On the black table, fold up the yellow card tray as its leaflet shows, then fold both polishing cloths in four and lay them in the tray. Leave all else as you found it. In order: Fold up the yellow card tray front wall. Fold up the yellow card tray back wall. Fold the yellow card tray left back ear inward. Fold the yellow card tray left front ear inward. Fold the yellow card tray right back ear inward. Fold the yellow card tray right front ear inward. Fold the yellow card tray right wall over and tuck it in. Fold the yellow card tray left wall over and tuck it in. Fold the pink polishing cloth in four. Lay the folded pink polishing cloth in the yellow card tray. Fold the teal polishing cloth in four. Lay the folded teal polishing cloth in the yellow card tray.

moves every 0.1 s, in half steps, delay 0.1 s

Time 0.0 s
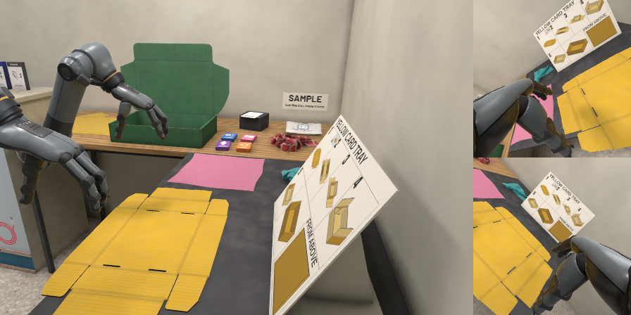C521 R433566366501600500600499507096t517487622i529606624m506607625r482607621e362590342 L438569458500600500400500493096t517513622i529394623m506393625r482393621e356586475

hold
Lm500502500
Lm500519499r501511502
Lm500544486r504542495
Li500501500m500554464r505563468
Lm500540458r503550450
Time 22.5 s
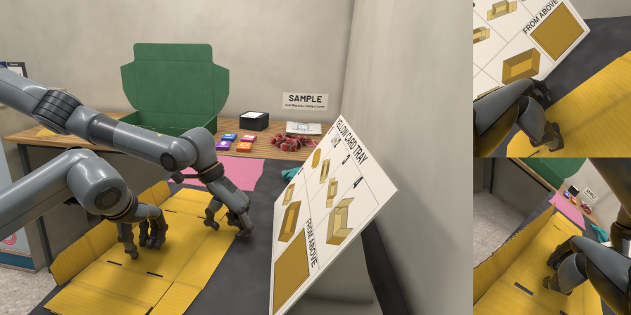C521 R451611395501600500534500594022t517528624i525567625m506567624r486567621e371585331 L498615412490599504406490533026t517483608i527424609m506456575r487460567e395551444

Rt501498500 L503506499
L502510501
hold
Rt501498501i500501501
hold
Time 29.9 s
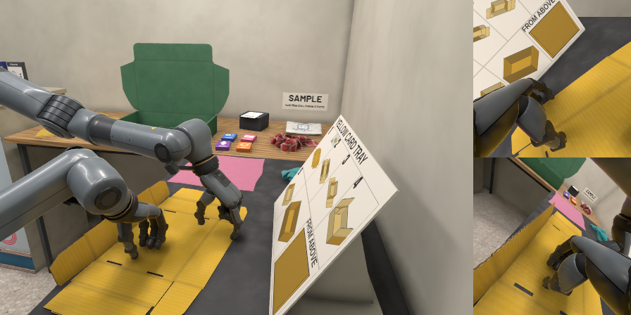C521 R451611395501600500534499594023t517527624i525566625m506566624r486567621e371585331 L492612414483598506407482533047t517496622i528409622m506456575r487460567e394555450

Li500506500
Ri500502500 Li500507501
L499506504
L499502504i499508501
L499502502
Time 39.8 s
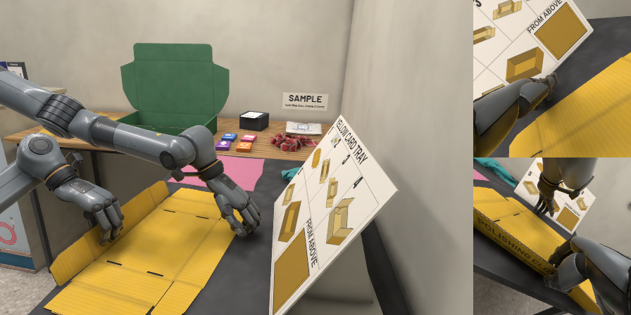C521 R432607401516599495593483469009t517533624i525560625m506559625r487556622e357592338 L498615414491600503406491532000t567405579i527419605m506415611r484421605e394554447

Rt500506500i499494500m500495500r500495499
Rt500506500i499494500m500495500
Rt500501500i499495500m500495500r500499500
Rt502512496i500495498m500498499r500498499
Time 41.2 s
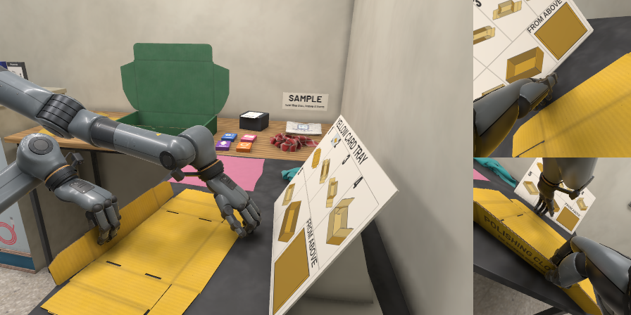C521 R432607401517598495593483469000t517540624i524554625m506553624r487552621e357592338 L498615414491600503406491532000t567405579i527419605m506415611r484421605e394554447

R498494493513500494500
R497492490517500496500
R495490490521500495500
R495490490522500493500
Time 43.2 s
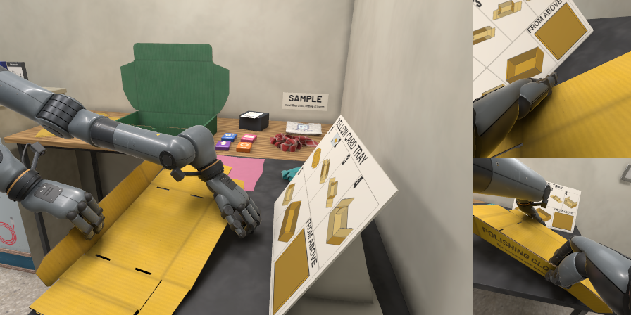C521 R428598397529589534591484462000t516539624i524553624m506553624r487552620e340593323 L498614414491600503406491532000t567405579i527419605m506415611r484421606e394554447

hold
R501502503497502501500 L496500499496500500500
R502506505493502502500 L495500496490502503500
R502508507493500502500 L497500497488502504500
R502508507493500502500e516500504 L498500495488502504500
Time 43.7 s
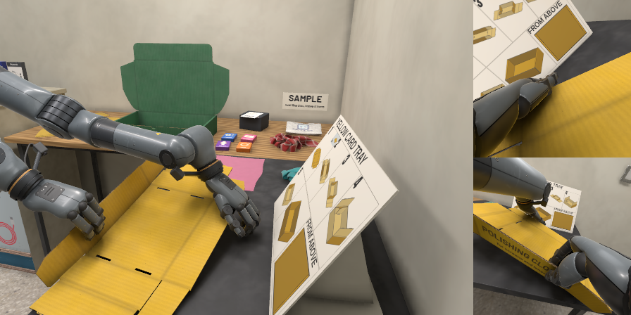C521 R428599397529591530591484462000t516539624i524553624m506553624r487552620e342594325 L497615414490599498406491533000t567405579i527419605m506415611r484421606e394554448

R500506504495500502500 L496500494488502504500
R501504503495500502500 L496500494490502505500
hold
hold
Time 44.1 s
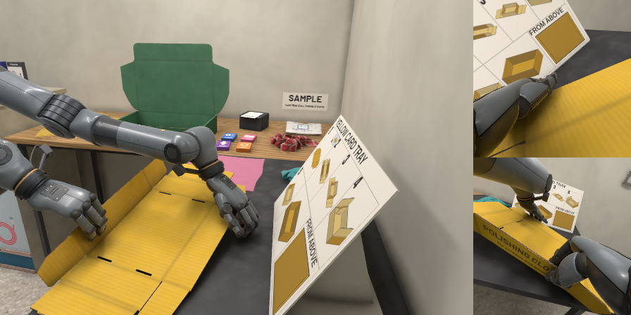C521 R428600398527593526591483463000t516539624i524553624m506553624r487552620e344594326 L496615412487599491407491535000t567405579i527419605m506415611r484421606e394554448

R500500500 L500498500498500499500
hold
L500500500
L498500499
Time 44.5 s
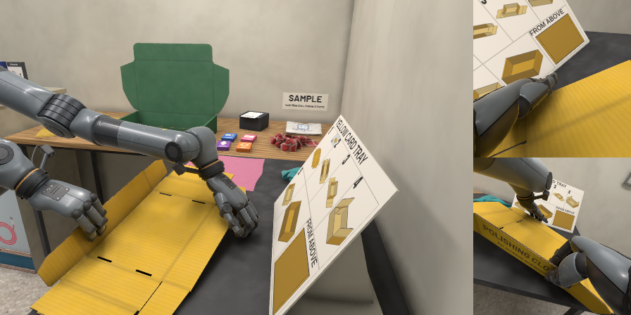C521 R428600398527593526592484463000t516539624i524553624m506553624r487552620e344594326 L496615412487599490407491535000t567405579i527419605m506415611r484421606e394554448

L494500500
L490500505
L484500509
L480500507
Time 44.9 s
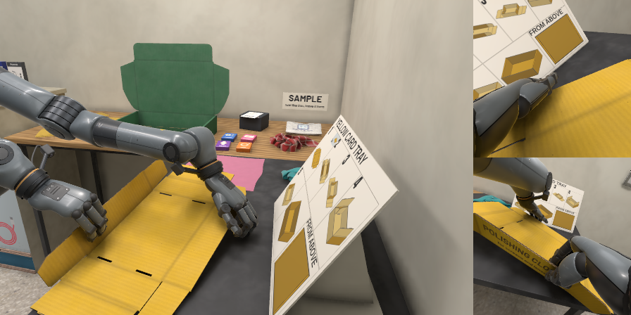C521 R428600398527593526592484463000t516539624i524553624m506553624r487552620e344594326 L495615413487599490407491535000t567405579i527419605m506415611r484421606e392557452

L478500507
L481500506
R501504503497500501500 L488500504
R504510506490500503500t504527487i499486493r500497499
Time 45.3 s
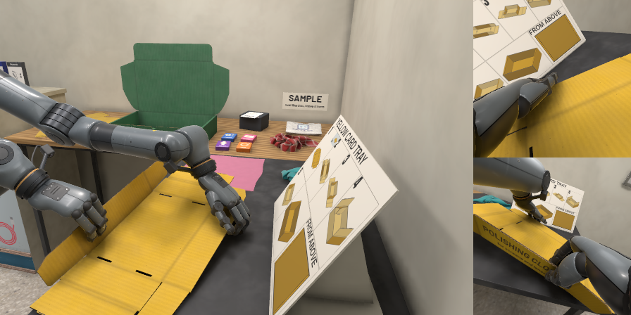C521 R428601398527593526592484463000t516539624i524553624m506553624r487552620e344594326 L491615414487599490407492535000t567405579i527419605m506415611r484421606e389562456

R505514508488500504500
R508512507488500504500
R506510507485500505500
R505508508483500504500
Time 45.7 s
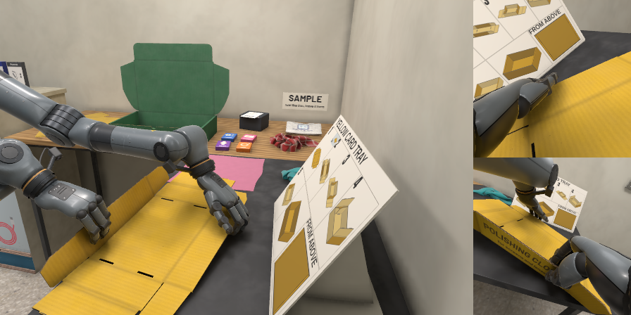C521 R429603399524596517592483465000t516539623i524553624m506553624r487552621e349594330 L491615414487599490407491535000t567405579i527419605m506415611r484421606e389562456

R505508508483500506500
R505506508483500506500
R505506508485500505500
R504504506486500503500
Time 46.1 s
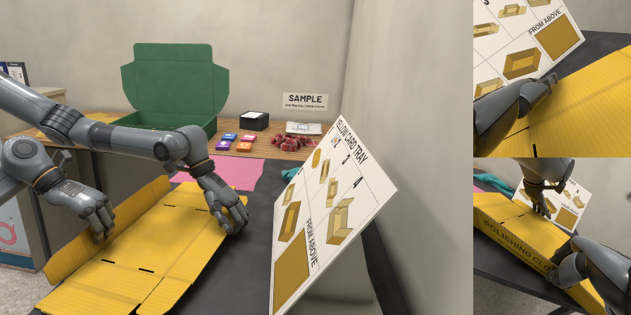C521 R430605401520598504593483467000t516539623i524553624m506553624r487552621e353593335 L491615414487599490407491535000t567405579i527418605m506415611r484421606e389562456

R502504505488500504500 Li500501500
R502504505490500503500
hold
R500500500
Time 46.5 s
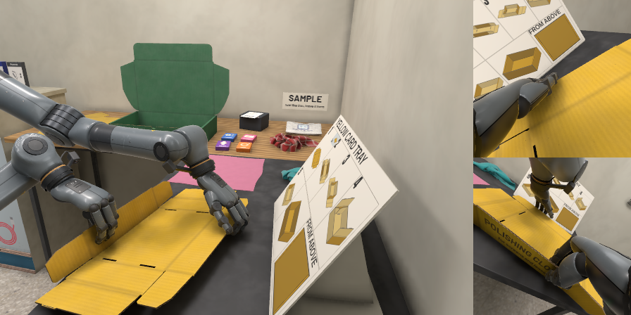C521 R431606401517598496593482468000t516539623i524553624m506553624r487552621e356593338 L491615414487599490407491535000t567405579i527419605m506415611r484421606e389562456

Li500501499
R500500500499500502500
R500500500
hold
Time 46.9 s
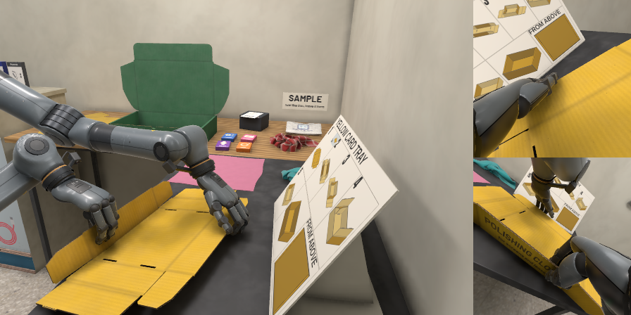C521 R431606401517598496593483468000t516539623i524553624m506553624r487552621e356593338 L491615414487599490407491535000t567405579i527420604m506415611r484421606e389562456

Rt502520492i499489496m500495497
Rt501507498i500496499m500498499r500499500
Rt500499500i500501500m500501500r500501500 Li500500501
Rt500499500m500501500r500502500
Rt500499500i500502500m500502500r500503500 Li500499501
Rt500499500i500503500m500503500r500503500
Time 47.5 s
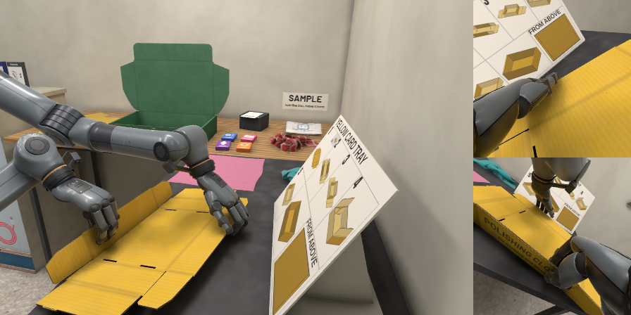C521 R431606401517599496593483468002t516536624i524555624m506555624r487554621e356593338 L491615414487599490407491535000t567405579i527419605m506415611r484421606e389562456

Rt500495499i501506500m500506500r499507500
Rt501489499i501511500m500511500r499511500
Rt501482499i501515500m500515500r499515500
Rt500483500i502517500m500513500r499516500
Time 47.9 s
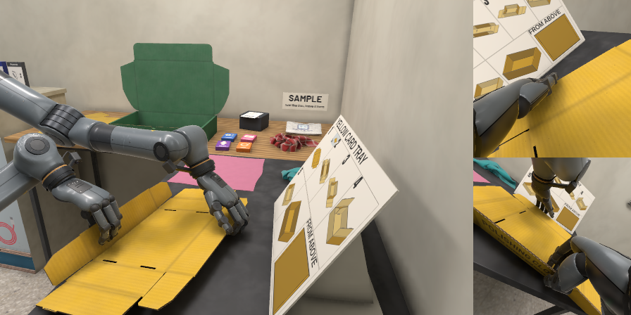C521 R431606401517599496593483468024t517526623i525566624m506566624r486566621e356593338 L490615414487599490407491535000t567405579i527419605m506415611r484421606e389562456

Rt500484500i502518500m500514500r498518500
Rt500485500i502518500m500516500r499514501
Rt500484500i502517500m500517501r499516501
Rt500485500i502516500m500520500r498518500
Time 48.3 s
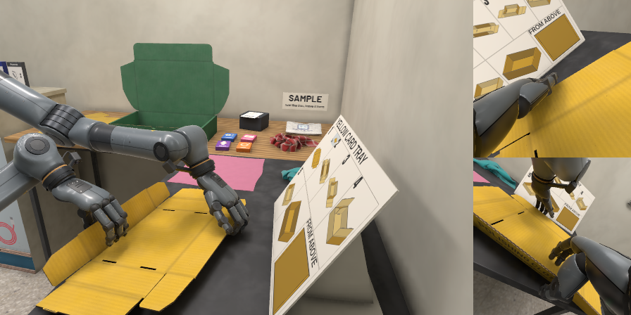C521 R431606401517599496593483468066t517505624i527590625m506586625r484586622e356593338 L490615414487599490407491535000t567405579i527419605m506415611r484421606e389562456

Rt500491501i501508501m500515500
Rt500493500i501505500r499508499
hold
hold
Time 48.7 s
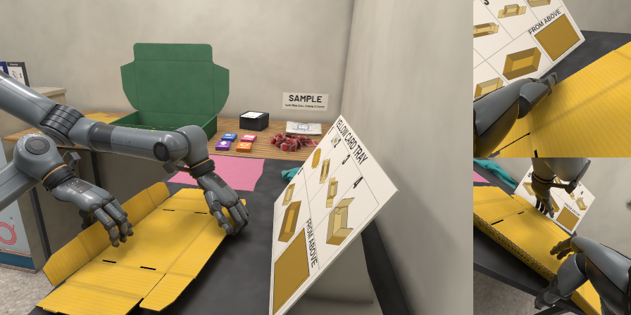C521 R431606401517599496593483468091t516493624i528600625m506601625r483601621e356593338 L490615414487599490407491535000t567405579i527419605m506415611r484421606e389562456

hold
Rt500499500
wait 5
R503500499499500502500
R505500498500500504500
R507500498502500507500
R509500499502500507500
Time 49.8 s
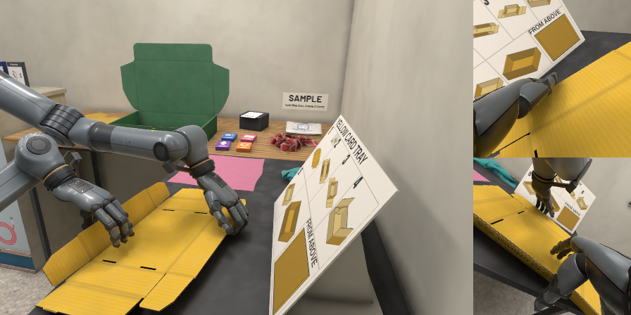C521 R432606401515599496594485468091t516493624i528600625m506601625r483601621e356592339 L490615414487599490407491535000t567405579i527419605m506415611r484421606e389562456

R509500499500500506500
R507500498500500506500
R508502496502500507500
R508500496502500505500
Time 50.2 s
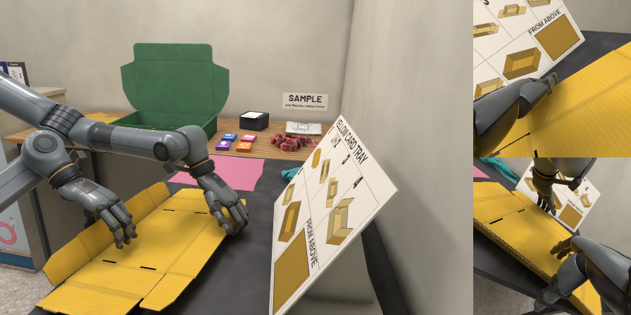C521 R433607401509600497594490468091t516493624i528600625m506601625r483601621e358592340 L490615414487599490407491535000t567405579i527419605m506415611r484421606e389562456

R507500498502500505500
R508500496502500507500
R508500496502500507500e511496500
R507502498502500507500 Li500500499
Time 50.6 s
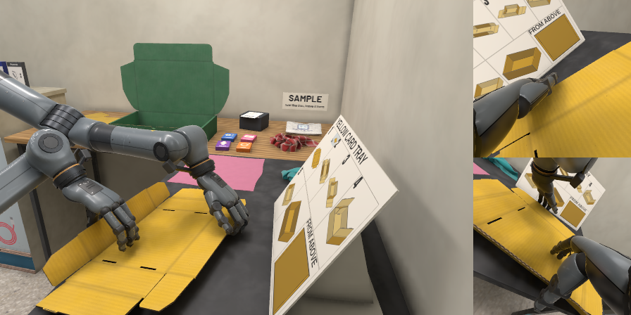C521 R435607400504600498595495468091t516492624i528600625m506601625r483601621e359592341 L490615414487599490407491535000t567405579i527419605m506415611r484421606e389562456

R508502496502500505500 Li500501499
R508502496502500505500
R508502496502500507500
R510502497502500507500
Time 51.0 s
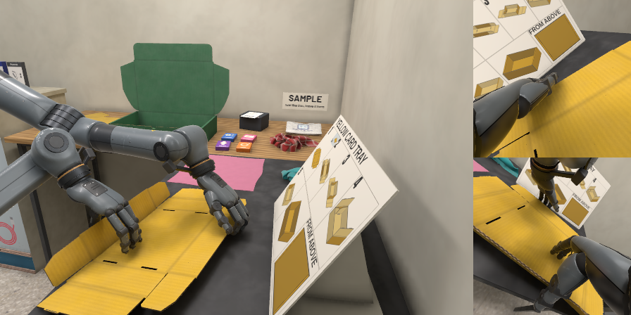C521 R436607400501600500595499469092t516492623i528600625m506601625r483601621e360591341 L490615414487599490407491535000t567405579i527419604m506415611r484421606e389562456

R510502497502500507500t501502501e511496500
R508502496502500507500e515494495
Re510496495
hold
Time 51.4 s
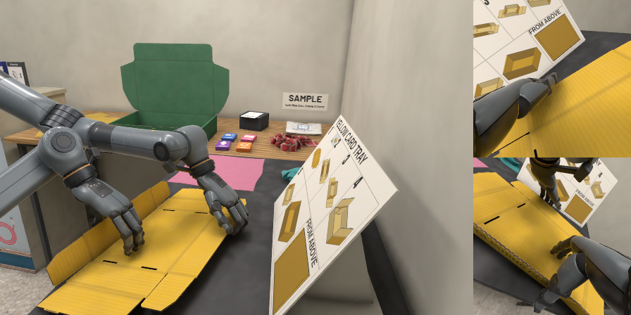C521 R438607399495600501595505469092t517492623i528600625m506601625r483601621e363590341 L491615414487599490407491535000t567405579i527419604m506415611r484421606e389562456

Rt500502501
hold
R502502501t500502500 Li500501501
R503506499e505498493 L498500499
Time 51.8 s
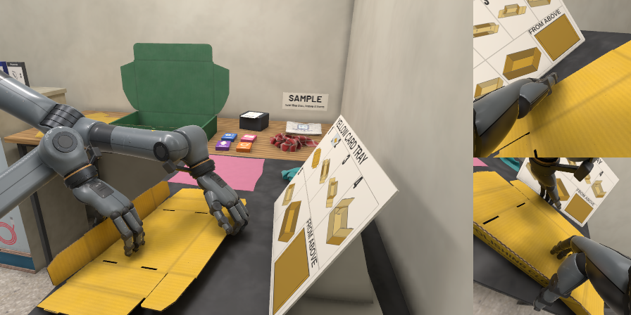C521 R438608399495600501595505469090t517494624i528600625m506601625r483601621e363590341 L491615414487599490407491535000t567405579i527419604m506415611r484421606e389562456

R503510499e509496486
R503514499t500499500e508496484 L496500500
R501518498t499499500e508496484 L493500502i500502499
R501520498m500502500e508496484 L490498503
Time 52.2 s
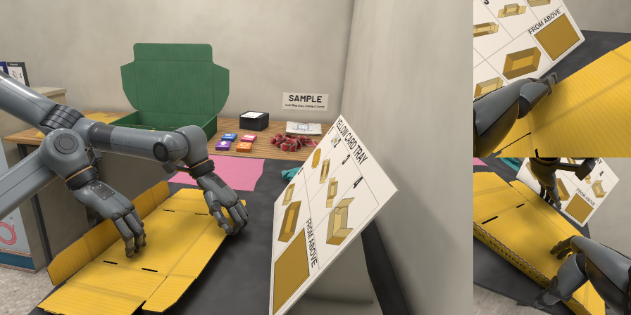C521 R438609399496600501595504469090t517493623i528600625m506599624r483601621e365589338 L490615414487599490407491535000t567405579i527418606m506415611r484421606e389563456

R501522498501502503500m500503500e508496484 L491498501
R499524497e506496485 Lr500500499
R500526496m500504501e506496485 L495498496i500504499
Rm500505501
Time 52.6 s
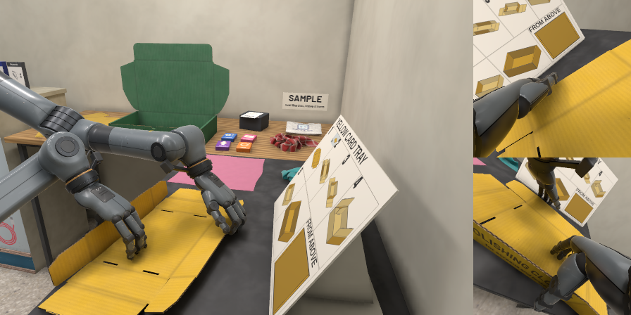C521 R438610400498600501595503468090t516493623i528600625m506598623r483601621e367588335 L489615415486599490406491534000t567405579i527417605m506415611r484421605e388564457

Rm500505502 Li500505498
Rm500506502
Rt501500500
Rm500507501 Li500505498
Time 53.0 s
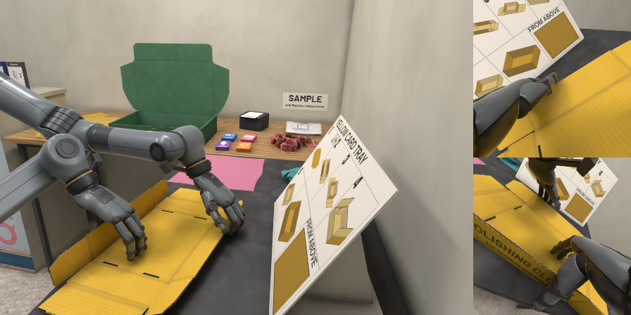C521 R438611400498600501595502468090t516493623i528600625m506598624r483601621e367588335 L488615415486599490407491534000t567405579i527418605m506415611r484421605e388564457

hold
Rm500508501 Li500505498
Li500505498e501498509
Rm500509501 Le504490523
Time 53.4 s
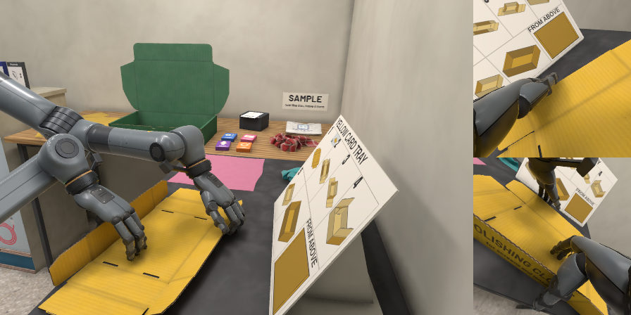C521 R438611400498600501595502468090t517493623i528600625m506599624r483601621e367588335 L488615415486599490407491534000t567405579i527418605m506415611r484421605e388564458

L501494496i500505499e510480536
Rm500510501 Le512474541
L500496496i500505499e514468542
Rm500510500 Le514466537
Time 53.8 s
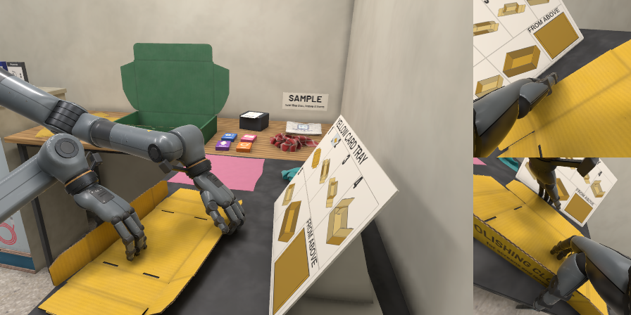C521 R438611400498600501595502468090t517493623i528600625m506599625r483601621e367588335 L488615415487599490407491534000t567405579i527419605m506415611r484421605e391558465

Rm500511500 Le516462532
L500498494e515458527
Le514456525
Rt499501500m500511499 Le516452521
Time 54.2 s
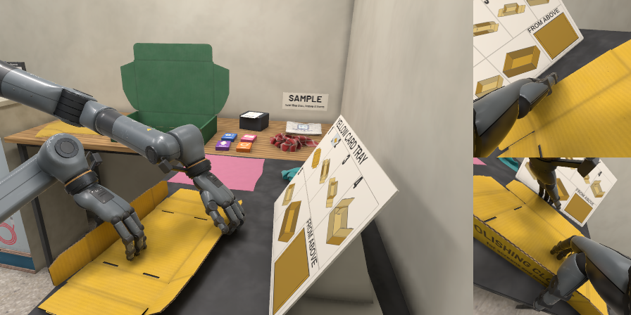C521 R438611400498600501595502468090t517493623i528600625m506599625r483601621e367588335 L488615415487599490407491534000t567405579i527420605m506415611r484421605e394550470

Rm500512499 L499498497500500500500e513456516
L497496497503498499500e506474513
L495492496503498497500e499488515
L493486497504500495500
